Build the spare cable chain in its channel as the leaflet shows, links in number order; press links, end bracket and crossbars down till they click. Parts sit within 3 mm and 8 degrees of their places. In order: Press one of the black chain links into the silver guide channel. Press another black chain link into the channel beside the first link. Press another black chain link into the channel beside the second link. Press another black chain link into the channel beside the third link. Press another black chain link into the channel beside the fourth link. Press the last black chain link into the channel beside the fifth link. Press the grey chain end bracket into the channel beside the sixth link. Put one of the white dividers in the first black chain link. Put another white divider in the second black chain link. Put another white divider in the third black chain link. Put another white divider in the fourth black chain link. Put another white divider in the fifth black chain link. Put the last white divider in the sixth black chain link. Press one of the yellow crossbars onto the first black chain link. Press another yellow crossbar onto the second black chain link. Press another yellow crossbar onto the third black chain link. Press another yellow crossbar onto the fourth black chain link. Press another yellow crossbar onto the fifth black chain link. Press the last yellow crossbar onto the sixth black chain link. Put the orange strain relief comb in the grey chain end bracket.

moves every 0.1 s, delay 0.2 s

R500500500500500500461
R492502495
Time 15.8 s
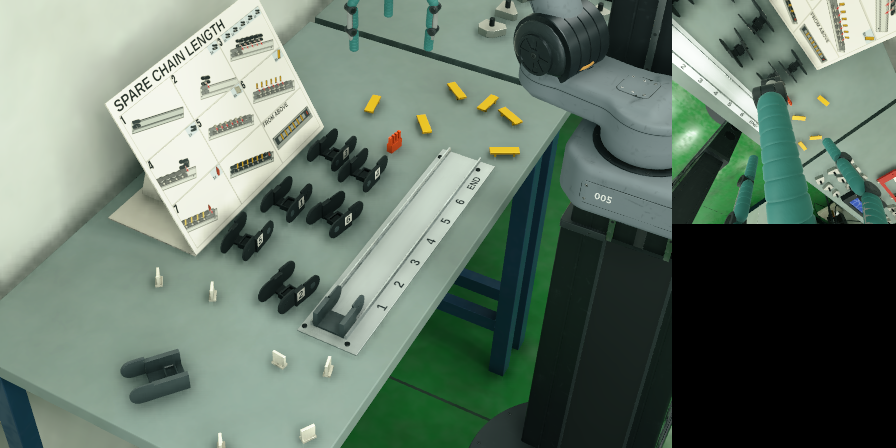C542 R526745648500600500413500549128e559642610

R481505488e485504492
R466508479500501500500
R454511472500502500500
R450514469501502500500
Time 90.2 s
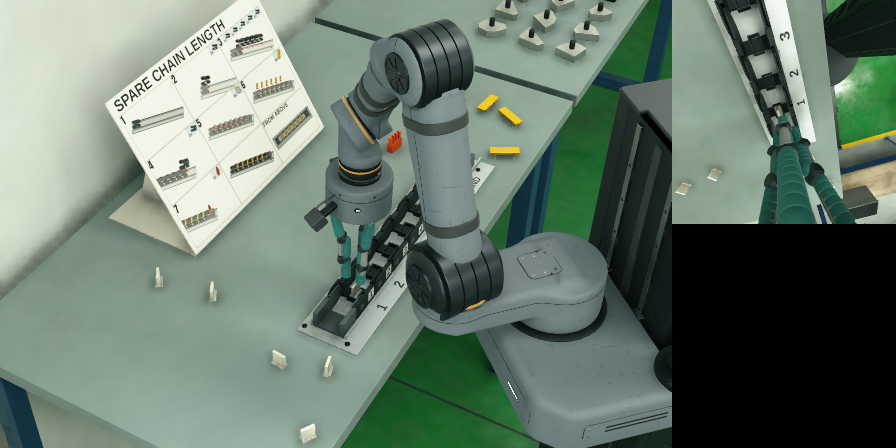C542 R510794556499600499600501492019e531677526

R487500446499511500500e507501464
R487502445499511500500e506502469
R486505447500511500500e504502472
R486506448500512500500e501503475
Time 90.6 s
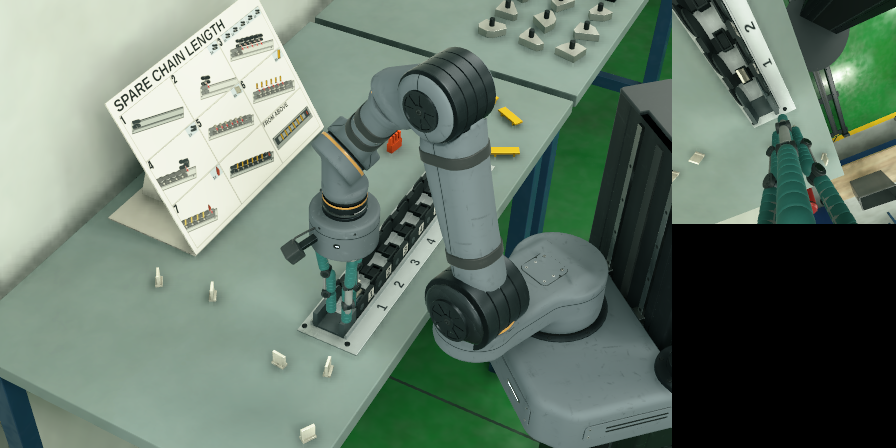C542 R505793533499600499597500477020e535676509

R487507447499512500500
R487508447499510500500
R487509449499509500500
R489509457499507501500
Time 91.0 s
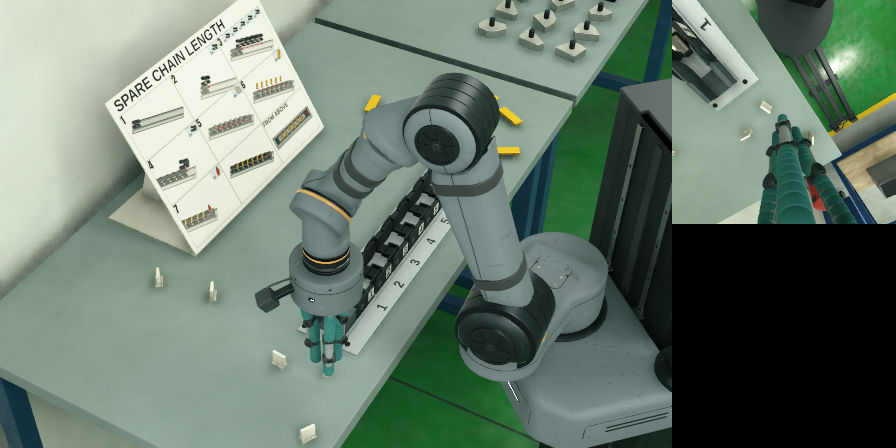C542 R499795510500600500592500460020e535677497

R493510470499505501500
R495508482499503501500
R497504492
R498501497
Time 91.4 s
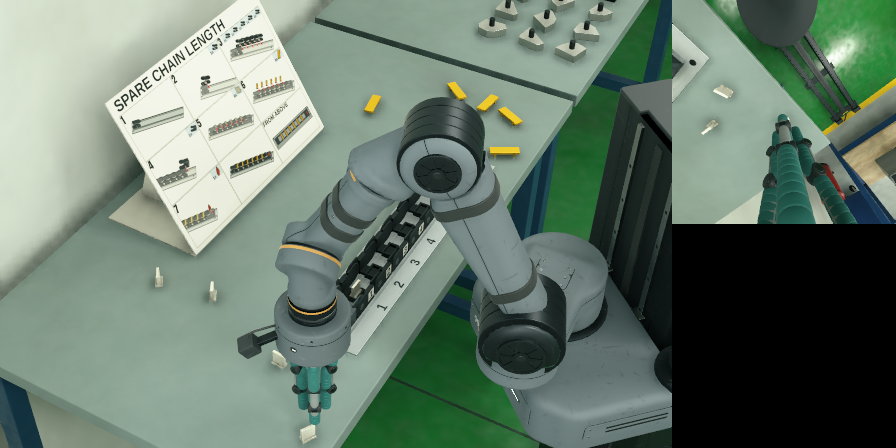C542 R495800493500600500588500452020e532679489

hold
hold
hold
R500508501
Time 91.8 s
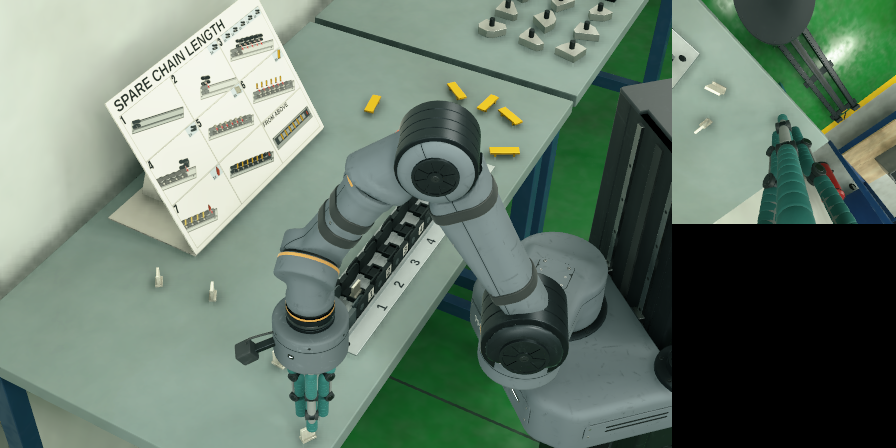C542 R495800492500600499587500451020e531680488

R500515501501500500500
R500517501
R500514500501500500480
R500508500
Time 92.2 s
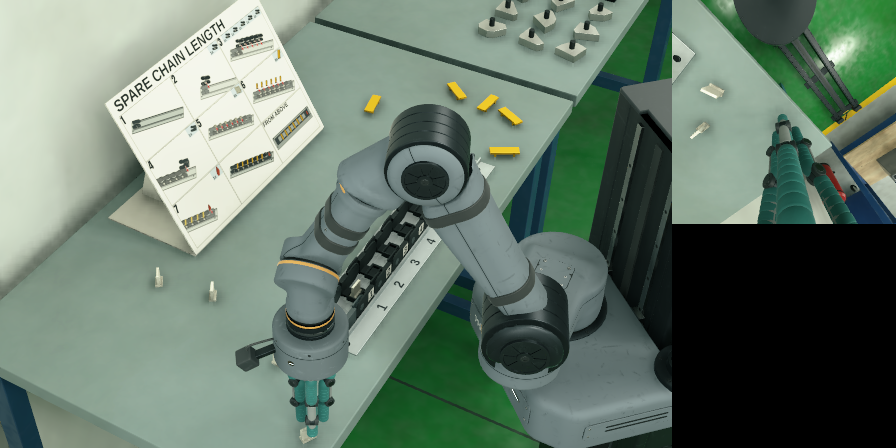C542 R495805492500600500587500452020e529682488

hold
R500500500
hold
hold
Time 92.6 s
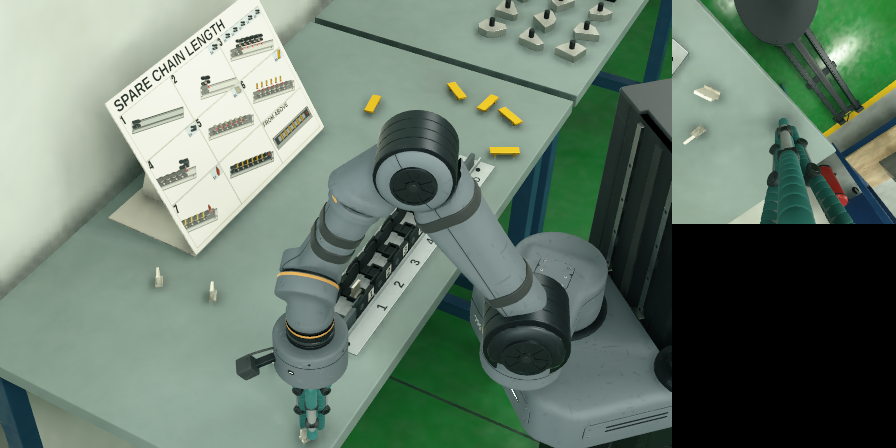C542 R495808492500600501587500451007e526683488

hold
hold
R500498500
R500486500
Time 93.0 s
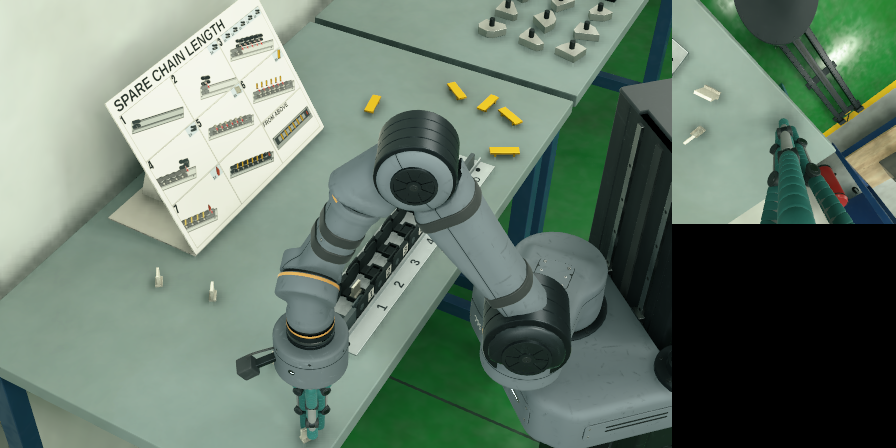C542 R495808492500600501587500451006e526683488

R501473503500499500500
R505462515500496500500
R509459529499494499500
R513468544499492499500
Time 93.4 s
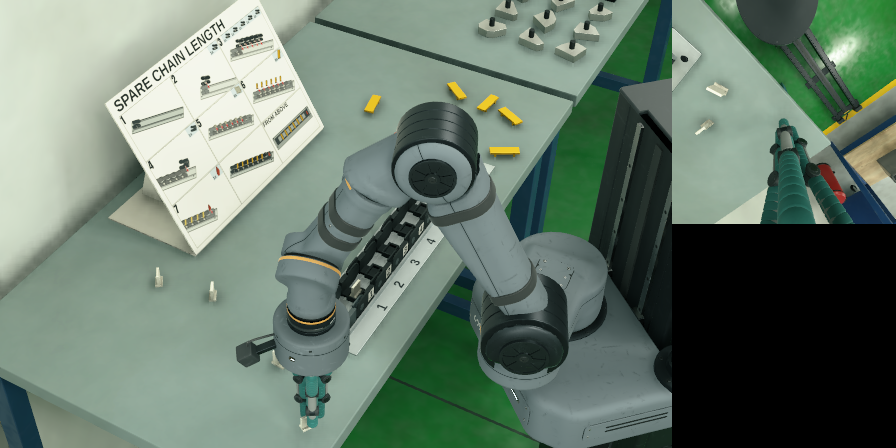C542 R495799493499600501588501453005e531680488

R516480554500491499500
R518490559501490498500
R519495560501490498500
R519499561501489499500
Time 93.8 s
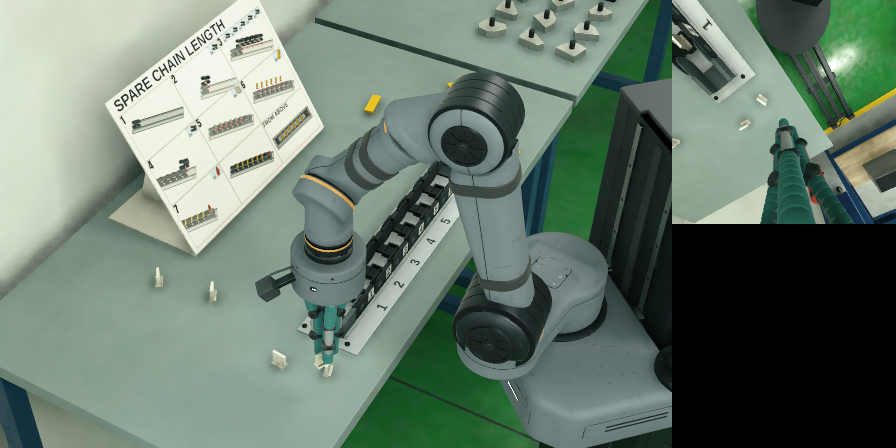C542 R501787513498600499593501464005e542675493

R519501561501489499500
R520503560501489499500
R519504560501489499500
R519507560501490499500
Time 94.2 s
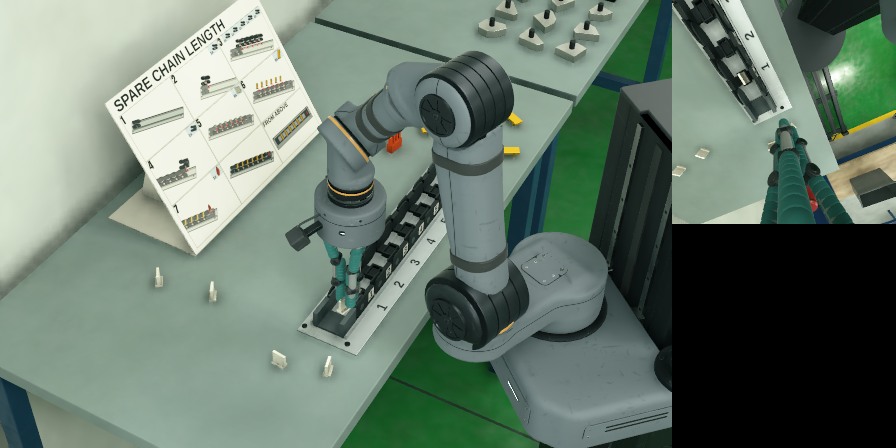C542 R509786539499600499598500480005e539674504

R519510560501491499500
R518516557501492500500
R516522550501493500500e494514547
R510526530501495500500e495515535
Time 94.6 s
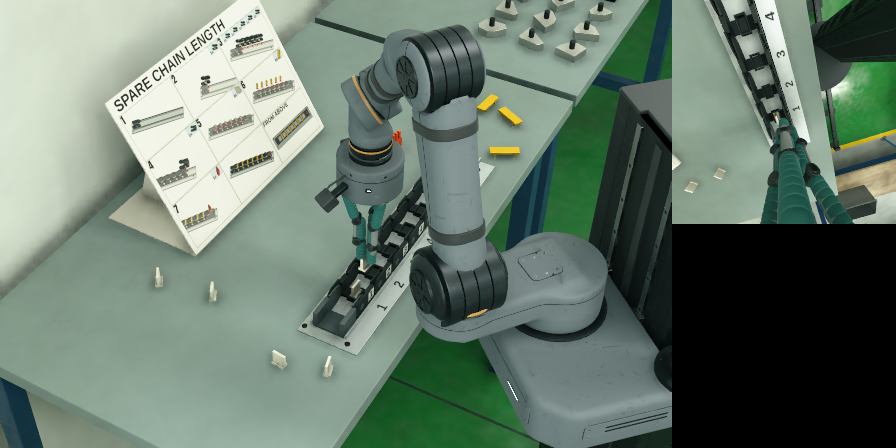C542 R516790565500600499600500494005e534676523

R503526511
R500517501
R500508499
hold
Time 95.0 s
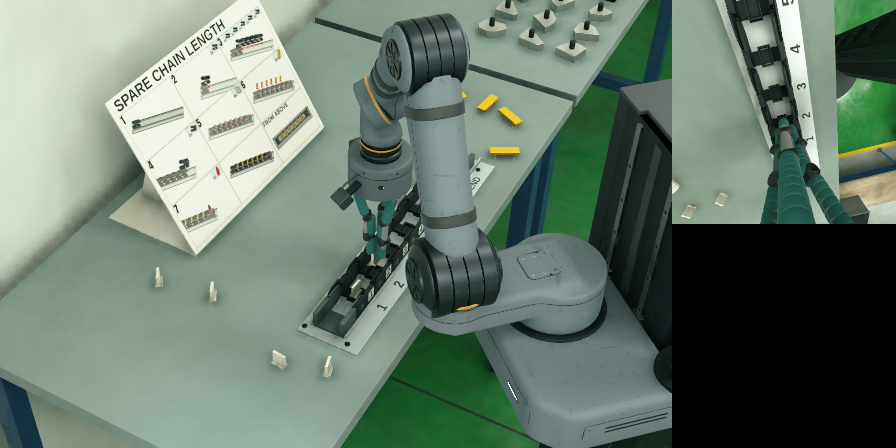C542 R520801576500600499600500500005e532682540

hold
hold
R499503500
R498506500499501501500
R498507499
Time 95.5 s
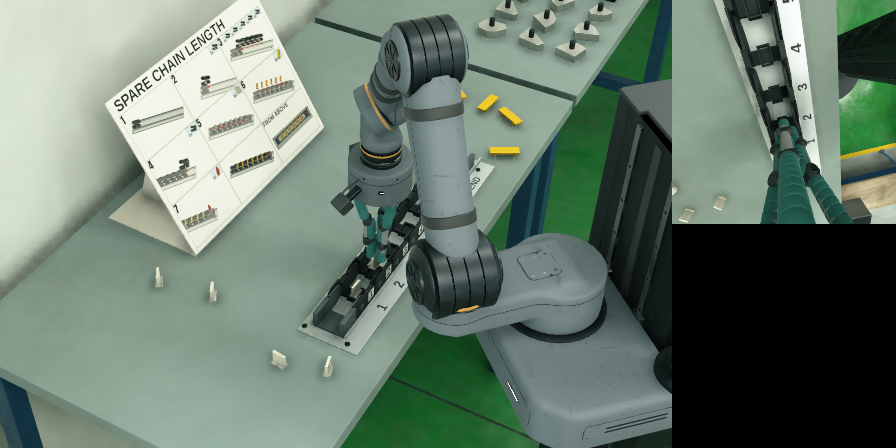C542 R520802576500600499600500500005e531683540

R499506500
R500506500
R500505500
R500504500
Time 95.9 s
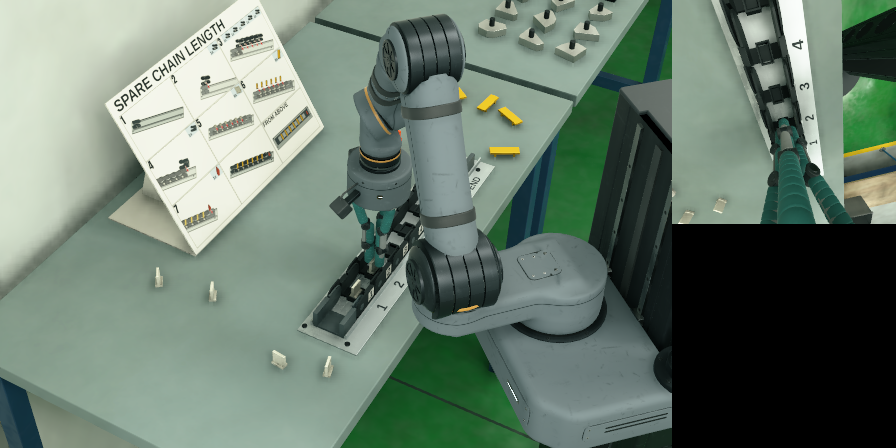C542 R519805576499600498600501499005e531684543

R500504500
R500503500
R500502500
R500501500
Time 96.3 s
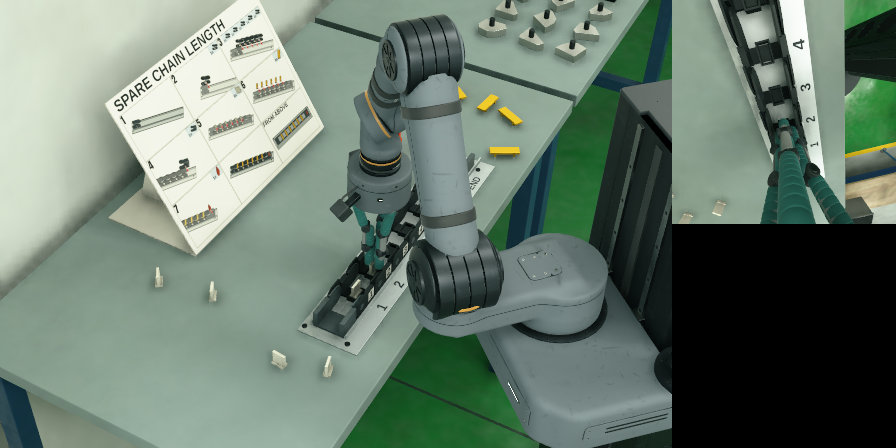C542 R519806576499600499600501499005e531685543

hold
hold
R500501500500500500510
R500501500500500500505
hold
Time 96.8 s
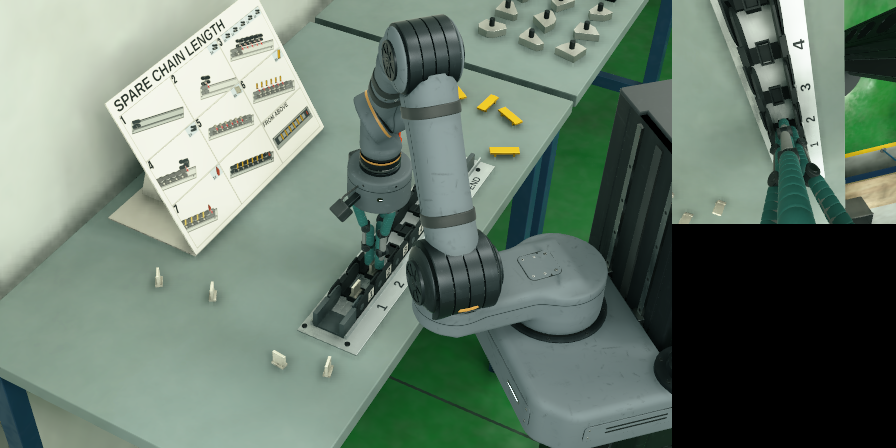C542 R519806576499600499600501499005e531685543

R500500500
R500494500
R500482500
R494473493500493500509
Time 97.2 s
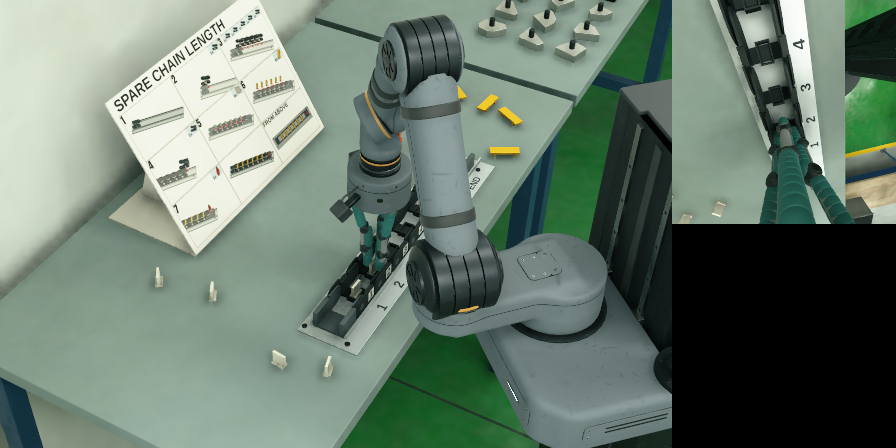C542 R519806576499600498600501499011e531685543

R484469480500482500500
R474475467500472500500
R467487459500465500500
R464497456499462500500
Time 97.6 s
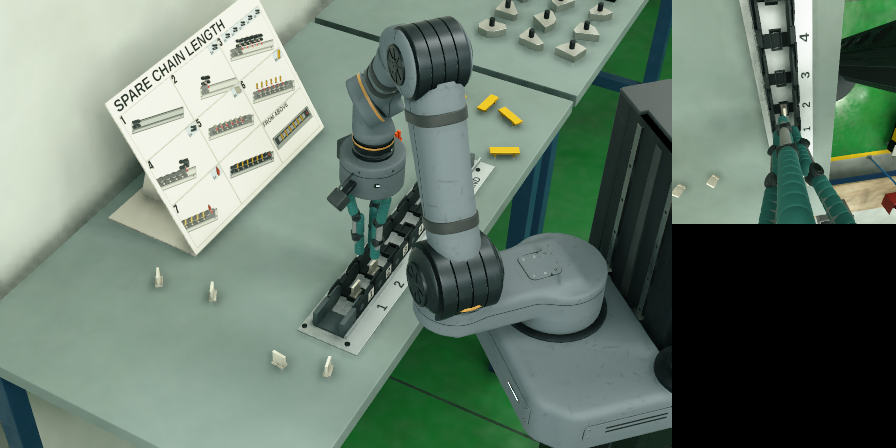C542 R515794571499600499599501517018e532680534

R464502456499460500500
R464506456500459501500
R464508455500459501500
R465509455500461501500
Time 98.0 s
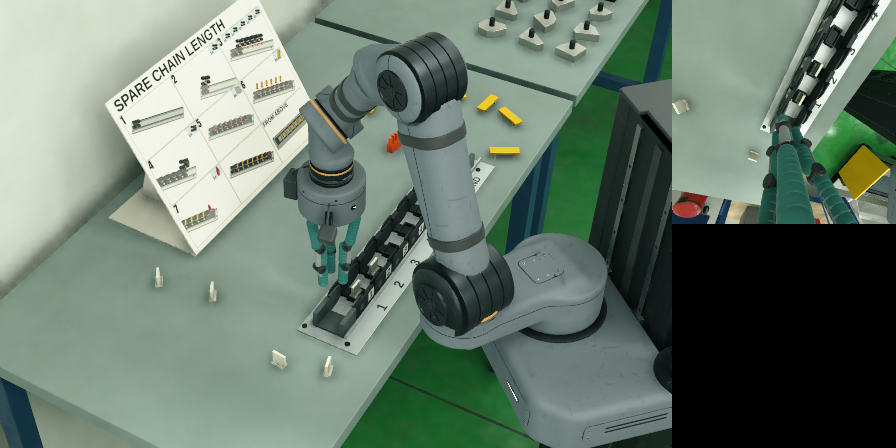C542 R500793552500600499573501569020e528678521

R465510457500464501500
R470511464499472501500
R478511474499481501500
R486509485499489501500
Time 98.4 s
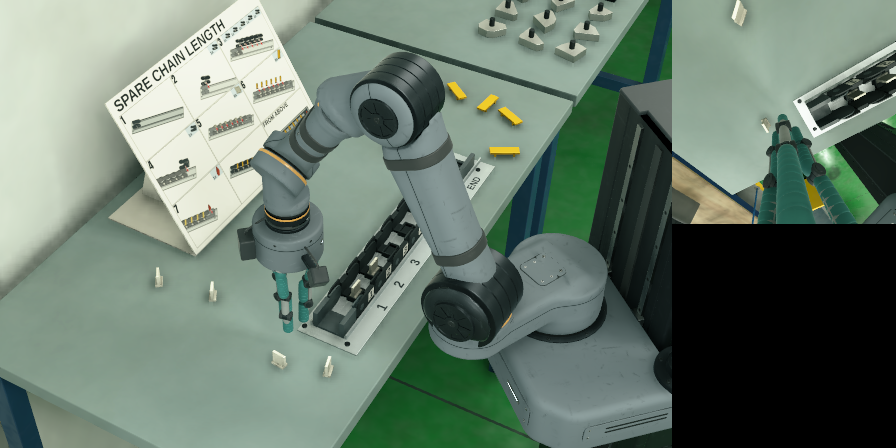C542 R485797532501600500524500597020e521680513

R494505493
R497502498500499501500
hold
hold
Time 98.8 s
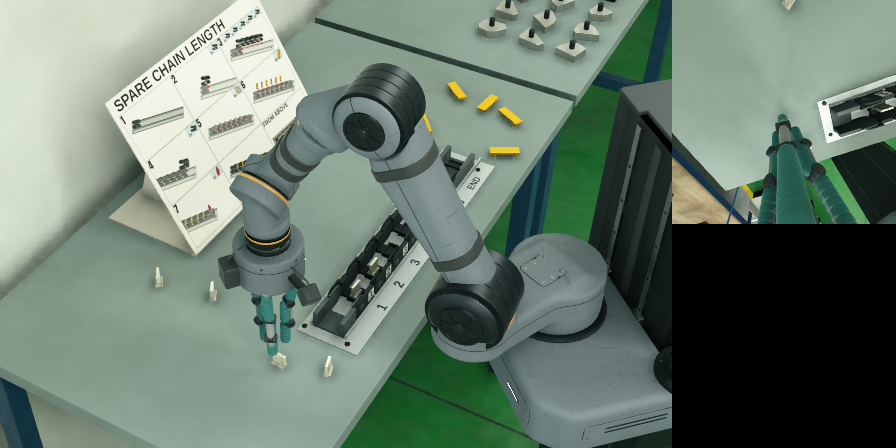C542 R480800527500600499511501599020e516683511

hold
R501508500
R502515500
R501517500
R500514500500499501480
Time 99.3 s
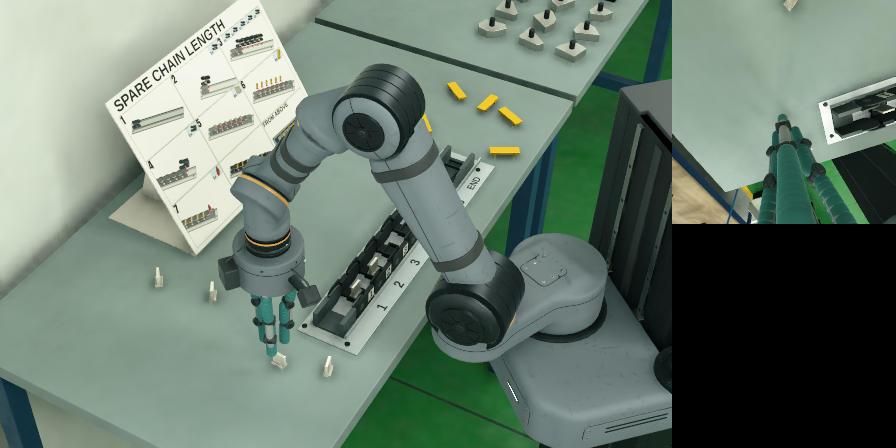C542 R480801527500600499510501599020e515683511

R500508500
hold
hold
hold
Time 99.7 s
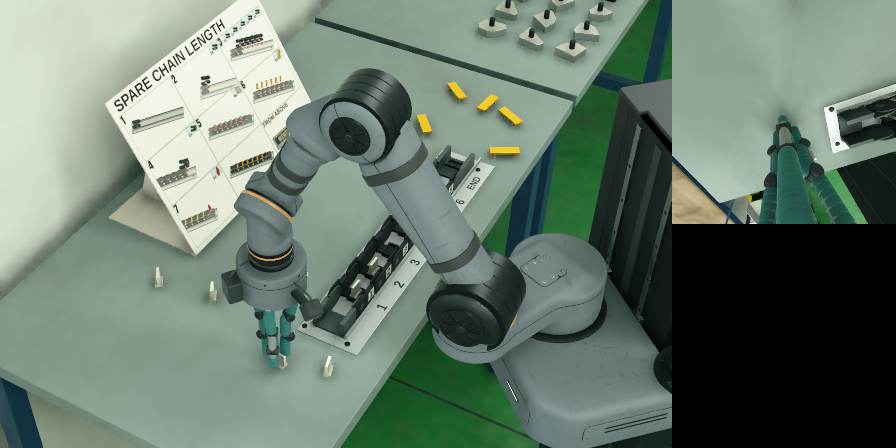C542 R480807527499600499510501600012e512686512

hold
hold
hold
R500498500
